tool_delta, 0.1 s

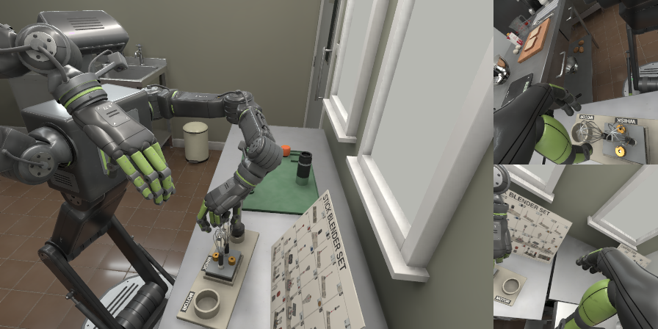R -172 279 406, 0 100 0, 92 0 -39, 96, tips 15 -12 123, 21 106 124, 4 106 125, -13 107 122, -28 104 102. L -50 512 564, 0 100 0, 94 0 33, 52, tips 15 -13 124, 24 -80 125, 7 -80 125, -10 -40 66, -21 -39 59. Base. Camera 721, 2 51 86, 100 -3 0

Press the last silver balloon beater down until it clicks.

R500500500500500500500 L500499500500500500487t500491500i500509500m500509500r500500500l501500499
